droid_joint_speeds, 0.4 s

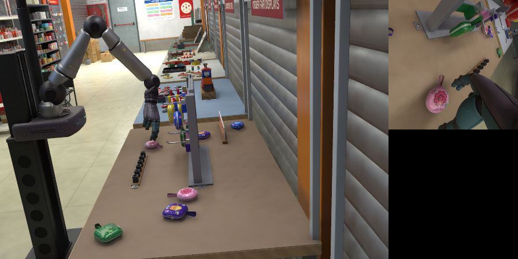R joints -8 41 5 101 -34 56 99, 470 18 76, -37 12 -92, 31 -92 -25, 84, tips 15 -3 124, 24 96 126, 6 97 125, -10 40 66, -21 39 60. Torso joints 674. Base. Camera 702 -1714 617, -1 95 -30, 100 -1 -9

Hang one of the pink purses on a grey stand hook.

[-0.07, 0.26, -0.16, -0.38, 0.48, 0.58, 0.91, 0.12, 0.000, 0.000, 0.000, 0.000, 0.000, 0.000, 0.000, 0.000, 0.000, 0.000, 0.000, 0.000, 0.000, 0.000, 0.000, 0.003, 0.000, 0.000, 0.000]
